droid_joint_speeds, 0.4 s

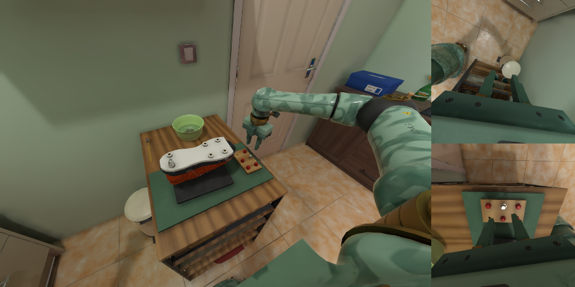R joints 94 64 -96 93 117 -96 -45, 496 -391 120, 0 1 -100, -97 -24 0, 36. L joints 94 71 -71 104 130 -125 -4, 475 413 262, 13 5 -99, 97 18 14, 34. Torso joints 312. Base. Head -26 43. Camera 151 -37 554, 66 -33 -68, -44 -90 0

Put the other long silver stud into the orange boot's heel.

[-0.20, -0.04, 0.04, -0.09, -0.17, 0.18, -0.63, 0.67, 0.00, 0.00, 0.00, 0.00, 0.00, 0.00, 0.00, 0.69, 0.000, 0.000, 0.000, 0.000, 0.00, 0.00]
